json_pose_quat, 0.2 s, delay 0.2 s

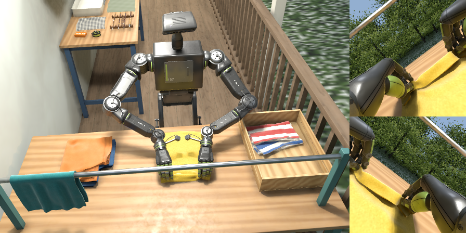R 619 -86 837, 59 12 -80, 79 14 60, 0, tips 17 39 125, 23 55 127, 3 51 127, -13 47 121, -28 49 109. L 616 73 835, 59 -13 -80, -79 13 -60, 0, tips 16 -39 124, 22 -55 127, 2 -53 126, -13 -47 122, -28 -49 110. Base. Camera 1617 -79 2119, -75 2 -66, 6 100 -3
{"right": {"position": [0.619, -0.086, 0.837], "rotation": [0.199, 0.609, 0.727, 0.248], "gripper": 0.000, "thumb": [0.017, 0.039, 0.125], "index": [0.023, 0.055, 0.127], "middle": [0.003, 0.051, 0.127], "ring": [-0.013, 0.047, 0.121], "little": [-0.028, 0.049, 0.109]}, "left": {"position": [0.616, 0.073, 0.835], "rotation": [0.194, -0.610, 0.727, -0.250], "gripper": 0.000, "thumb": [0.016, -0.039, 0.124], "index": [0.022, -0.055, 0.127], "middle": [0.002, -0.053, 0.126], "ring": [-0.013, -0.047, 0.122], "little": [-0.028, -0.049, 0.110]}, "base": [0.000, 0.000, 0.000]}

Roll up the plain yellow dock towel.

{"right": {"position": [0.619, -0.086, 0.831], "thumb": [0.021, 0.079, 0.102], "index": [0.018, 0.029, 0.115], "middle": [0.005, 0.037, 0.119], "ring": [-0.013, 0.048, 0.122], "little": [-0.027, 0.049, 0.110]}, "left": {"position": [0.617, 0.073, 0.829], "thumb": [0.020, -0.076, 0.103], "index": [0.018, -0.027, 0.114], "middle": [0.005, -0.040, 0.119], "little": [-0.027, -0.049, 0.110]}}
